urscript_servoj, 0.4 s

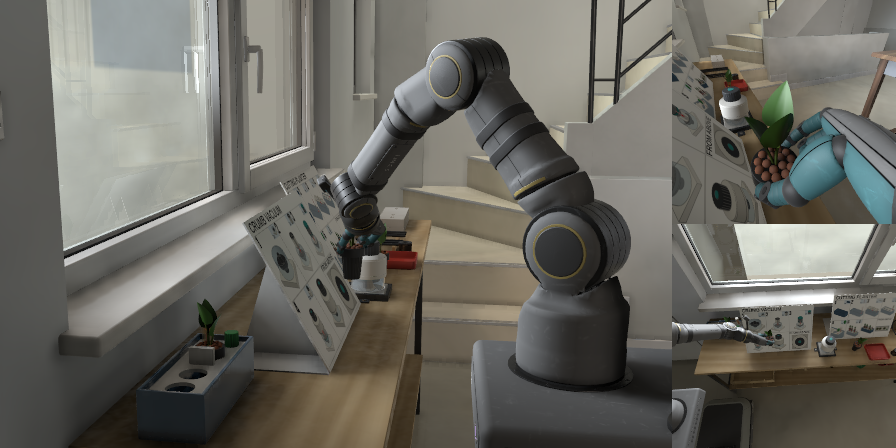R joints 31 31 -12 103 101 -36 -4, 390 -444 194, 49 -50 -72, -71 -70 0, 29, tips 12 10 104, 13 66 105, 5 37 53. Torso joints 501. Base. Camera 216 908 487, 15 -97 -18, -99 -15 0
servoj([0.5433, 0.5421, -0.2112, 1.8016, 1.7553, -0.6223, -0.0719])
rq_move(164)
set_thumb([0.012, 0.010, 0.104])
set_index([0.013, 0.066, 0.105])
set_middle([0.005, 0.037, 0.053])
set_torso([0.501])
set_base([0.000, 0.000, 0.0000])

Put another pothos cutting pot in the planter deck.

servoj([0.2978, 0.4344, -0.0831, 1.9627, 1.8584, -0.9078, 0.0737])
rq_move(212)
set_thumb([0.012, 0.020, 0.103])
set_index([0.013, 0.056, 0.104])
set_middle([0.005, 0.038, 0.053])
set_base([0.000, 0.000, 0.0003])
